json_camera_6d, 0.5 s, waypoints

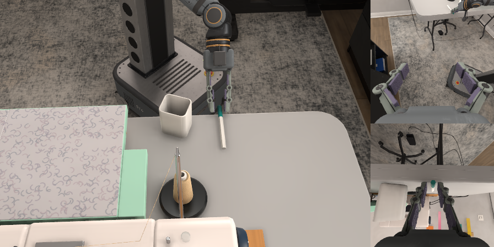R 91 -49 999, 3 100 9, 100 -3 0, 26. L 490 -561 1155, -31 95 5, -95 -31 9, 106. Camera 797, -2 -59 -80
{"right": {"position": [0.091, -0.049, 0.999], "rotation": [-0.001, -0.088, 0.996, 1.000, -0.030, -0.002], "gripper": 0.026}, "left": {"position": [0.490, -0.561, 1.155], "rotation": [-0.104, 0.018, -0.994, -0.946, -0.309, 0.093], "gripper": 0.106}}

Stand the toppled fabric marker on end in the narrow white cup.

{"right": {"position": [0.091, -0.048, 1.000], "rotation": [0.000, -0.088, 0.996, 0.999, -0.032, -0.002], "gripper": 0.001}, "left": {"position": [0.489, -0.562, 1.156], "rotation": [-0.105, 0.017, -0.994, -0.946, -0.309, 0.094], "gripper": 0.106}}
